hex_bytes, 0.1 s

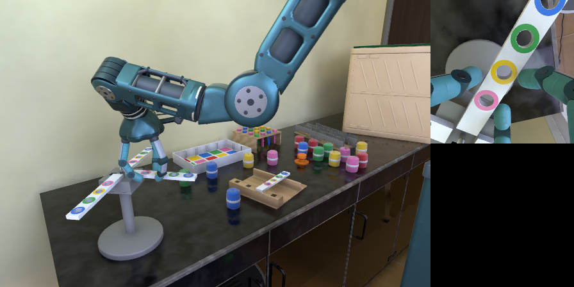R -165 275 608, 7 100 0, -17 1 -99, 41, tips 0 -32 152, 23 13 151, -24 14 151. Base. Camera 475, -1 32 95, 100 4 0

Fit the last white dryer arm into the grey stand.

800800800800800800B0A80080080080C7FA800800800800800800800
